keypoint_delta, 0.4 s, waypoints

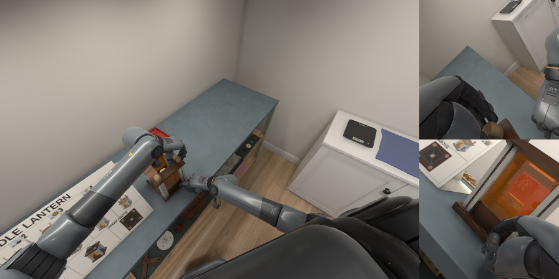R -85 795 358, -32 94 12, -87 -34 35, 0, tips 35 77 94, 30 110 120, 6 40 65, -13 37 60. L -136 591 403, 0 100 2, -74 1 -67, 17, tips 18 -30 123, 25 -64 125, 6 -63 124, -14 -42 56. Base. Camera 800, 0 76 65, 100 0 0

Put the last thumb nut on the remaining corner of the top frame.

R500507501507502498507503498t500500500i500488504m500500500r500500500 L498507500514500512492500491t501488496i499507498m500507497r500501500 B500500500
